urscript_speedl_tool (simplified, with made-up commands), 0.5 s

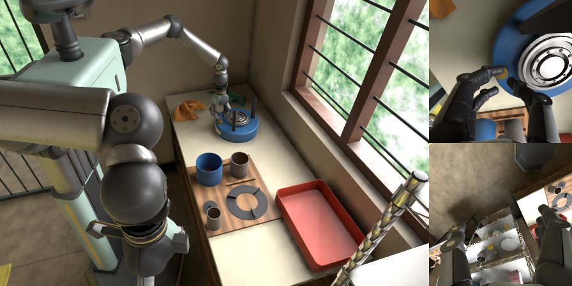R -92 504 210, 0 100 0, 12 0 99, 126, tips 0 -75 145, 23 74 147, 0 74 147, -23 74 147. L 37 968 1271, 0 100 -1, 100 0 1, 31, tips 0 21 144, 23 -4 142, 0 -28 148, -23 -9 144. Base. Camera 1089, 0 68 73, 100 -1 0

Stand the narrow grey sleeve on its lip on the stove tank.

right: speedl(in_tool([0.000, 0.000, 0.000, 0.00, 0.00, 0.00]), a=5)
right: rq_move(0)
right: set_thumb([0.000, 0.000, 0.000])
right: set_index([0.000, 0.000, 0.000])
right: set_middle([0.000, 0.000, 0.000])
right: set_ring([0.000, 0.000, 0.000])
left: speedl(in_tool([-0.129, -0.009, -0.175, 0.00, 0.00, 0.02]), a=5)
left: rq_move(111)
left: set_thumb([0.000, 0.038, 0.002])
left: set_index([0.000, -0.056, 0.006])
left: set_middle([0.000, -0.032, -0.001])
left: set_ring([0.000, -0.047, 0.004])
set_base([0.000, 0.000, 0.000])
